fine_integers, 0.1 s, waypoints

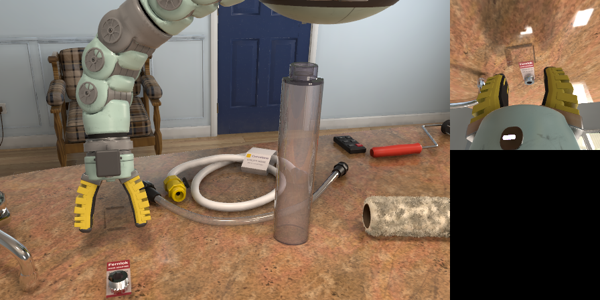R 263 -417 62, 36 0 -93, -2 100 -1, 56. Camera 839 -372 403, -91 19 -38, 20 98 1
26295,-41741,6176,-366,27768,-95,5559

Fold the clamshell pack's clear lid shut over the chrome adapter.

22958,-41763,5330,-463,26036,2,5430
